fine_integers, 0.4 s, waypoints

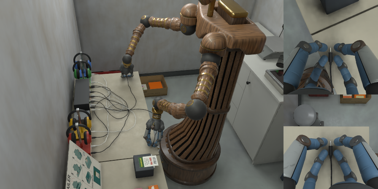R 565 -417 26, -1 -50 -87, -71 61 -34, 30, tips 0 -25 179, 25 0 179, 0 25 179, -25 0 179. L 474 435 28, 20 46 -87, 89 28 35, 30, tips 0 25 179, 25 0 179, 0 -25 179, -25 0 179. Base. Camera 723 1539 1381, -12 -76 -63, -99 15 1
56522,-41653,2553,11032,-26313,6948,3010,0,-2499,17898,2508,-11,17906,-14,2471,17866,-2467,-17,17868,47411,43464,2769,-16581,-24316,-7759,3037,0,2523,17881,2478,-29,17875,-14,-2474,17852,-2512,-19,17861,0,0,0

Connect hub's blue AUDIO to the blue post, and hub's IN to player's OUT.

56545,-41588,2267,11069,-26353,7035,2746,0,-2200,17898,2207,-12,17906,-39,2253,17909,-2240,36,17907,47412,43383,2450,-16590,-24341,-7729,2768,0,2223,17881,2178,-29,17875,32,-2298,17920,-2325,-52,17920,7,2,0
